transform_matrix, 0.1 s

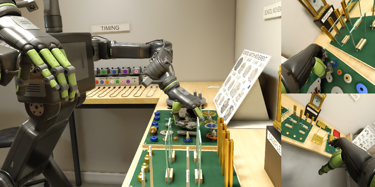R 350 -458 254, 0 0 -100, 100 0 0, 96, tips 15 -12 123, 21 106 124, 4 106 125, -13 107 122, -28 104 102. L 529 -33 44, 7 -2 -100, -97 25 -8, 7, tips 17 -31 106, 18 -63 108, 6 -44 74, -10 -40 66, -21 -39 60. Base. Camera 683 -835 344, -36 91 -21, 93 35 -5
right matrix: 0.000 1.000 -0.002 0.350 1.000 0.000 0.002 -0.458 0.002 -0.002 -1.000 0.254; gripper: 0.096; thumb: 0.015 -0.012 0.123; index: 0.021 0.106 0.124; middle: 0.004 0.106 0.125; ring: -0.013 0.107 0.122; little: -0.028 0.104 0.102
left matrix: -0.248 -0.966 0.073 0.529 -0.969 0.247 -0.020 -0.033 0.002 -0.075 -0.997 0.044; gripper: 0.007; thumb: 0.017 -0.031 0.106; index: 0.018 -0.063 0.108; middle: 0.006 -0.044 0.074; ring: -0.010 -0.040 0.066; little: -0.021 -0.039 0.060
base: 0.000 0.000 0.000

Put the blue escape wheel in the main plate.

left matrix: -0.248 -0.966 0.072 0.529 -0.969 0.247 -0.020 -0.034 0.001 -0.075 -0.997 0.028; index: 0.017 -0.063 0.108; ring: -0.009 -0.040 0.066
